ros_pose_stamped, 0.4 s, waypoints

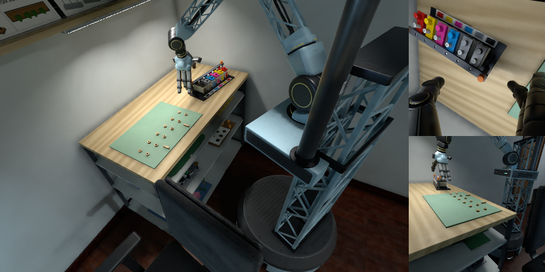R 779 81 963, 20 -29 -94, -54 76 -35, 141, tips 0 -84 176, 30 120 161, 0 80 179, -30 124 158. Base. Camera -237 684 1606, 60 -38 -70, -61 -79 -9
pose: {position: {x: 0.7793, y: 0.0808, z: 0.9632}, orientation: {x: -0.299, y: 0.937, z: -0.170, w: 0.053}}
gripper: {position: 0.1411}
thumb: {thumb_x: 0.0000, thumb_y: -0.0844, thumb_z: 0.1763}
index: {index_x: 0.0303, index_y: 0.1198, index_z: 0.1613}
middle: {middle_x: 0.0000, middle_y: 0.0800, middle_z: 0.1786}
ring: {ring_x: -0.0303, ring_y: 0.1239, ring_z: 0.1578}
base: {forward: 0.0000, left: 0.0000, turn_left: 0.000}

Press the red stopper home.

pose: {position: {x: 0.7800, y: 0.0803, z: 0.9640}, orientation: {x: -0.327, y: 0.932, z: -0.147, w: 0.053}}
gripper: {position: 0.1135}
thumb: {thumb_x: 0.0000, thumb_y: -0.0715, thumb_z: 0.1762}
index: {index_x: 0.0303, index_y: 0.1237, index_z: 0.1574}
middle: {middle_x: 0.0000, middle_y: 0.0627, middle_z: 0.1781}
ring: {ring_x: -0.0303, ring_y: 0.1251, ring_z: 0.1569}
